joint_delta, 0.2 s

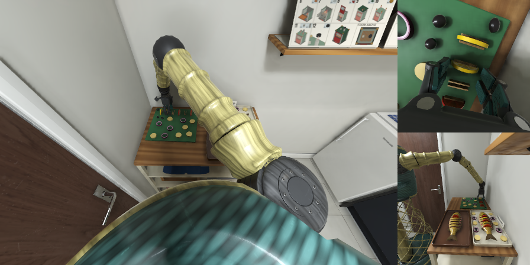R joints 105 9 -9 61 10 -43 -65, 921 -415 37, 1 0 -100, 73 -69 1, 68. Torso joints 826. Base. Head -40 51. Camera 109 -50 790, 49 -41 -77, -65 -76 0

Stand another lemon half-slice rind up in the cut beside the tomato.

R499500500502500503500500 B500500500
